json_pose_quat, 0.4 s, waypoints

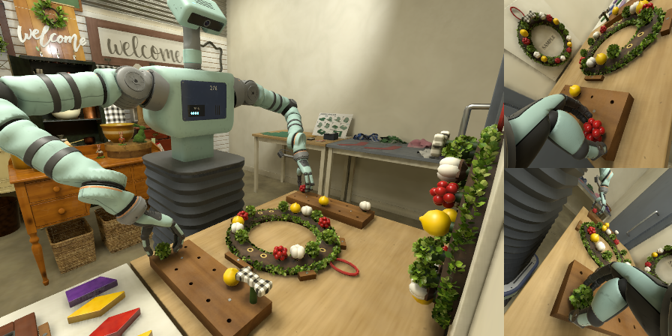R 314 -303 50, 0 0 -100, 34 94 0, 44, tips 13 11 105, 18 67 106, 3 67 105. L 312 305 49, 0 0 -100, -91 42 0, 44, tips 12 -11 104, 17 -67 105, 4 -68 105. Base. Camera 824 -509 396, -68 68 -27, 71 71 0
{"right": {"position": [0.314, -0.303, 0.050], "rotation": [0.001, 0.171, 0.985, 0.002], "gripper": 0.044, "thumb": [0.013, 0.011, 0.105], "index": [0.018, 0.067, 0.106], "middle": [0.003, 0.067, 0.105]}, "left": {"position": [0.312, 0.305, 0.049], "rotation": [0.000, 0.538, -0.843, -0.001], "gripper": 0.044, "thumb": [0.012, -0.011, 0.104], "index": [0.017, -0.067, 0.105], "middle": [0.004, -0.068, 0.105]}, "base": [0.000, 0.000, 0.000]}

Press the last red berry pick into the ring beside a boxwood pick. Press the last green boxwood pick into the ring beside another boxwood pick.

{"right": {"position": [0.314, -0.302, 0.048], "gripper": 0.028, "thumb": [0.013, 0.019, 0.105], "index": [0.018, 0.057, 0.106], "middle": [0.004, 0.059, 0.105]}, "left": {"position": [0.312, 0.305, 0.047], "gripper": 0.029, "thumb": [0.013, -0.019, 0.104], "index": [0.017, -0.059, 0.105], "middle": [0.004, -0.059, 0.105]}}
